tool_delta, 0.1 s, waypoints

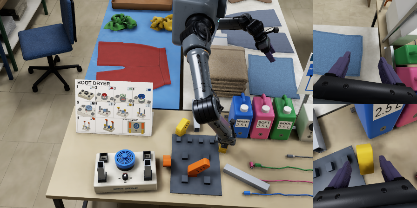R 361 1456 1236, 16 81 56, 96 0 -28, 70. L 653 1226 1667, 60 79 -14, -23 1 -97, 70. Base. Camera 2383, 0 69 72, 100 0 0

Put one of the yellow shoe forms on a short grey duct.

R491501520500498500500 L500500500500500500500 B500500500
